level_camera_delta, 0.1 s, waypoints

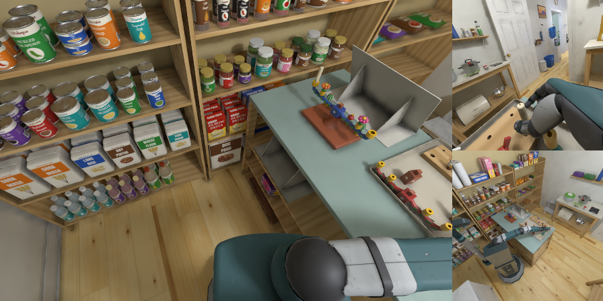R 1042 691 113, 58 57 57, 70 0 -71, 20, tips 15 22 124, 15 71 125, 7 44 74. Base. Head 0 54. Camera 768, 0 81 58, 100 0 0

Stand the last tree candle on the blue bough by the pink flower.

R500500500500500500499t500503500i500497500m500500500 B500500500
